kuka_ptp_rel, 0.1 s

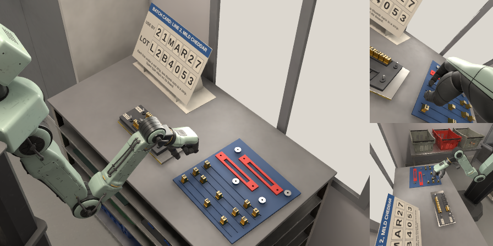R joints 39 8 128 5 -98 -5, 482 -272 898, 3 -1 -100, 86 -51 3, 10, tips 20 36 149, 21 77 150, 8 53 90, -13 48 80. Torso joints 587. Camera -517 -743 2249, 62 28 -73, 42 -91 0

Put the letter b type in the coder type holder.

PTP_REL {A1 3.05, A2 0.90, A3 -1.29, A4 1.45, A5 0.05, A6 -1.79}
GRIP(10.0)
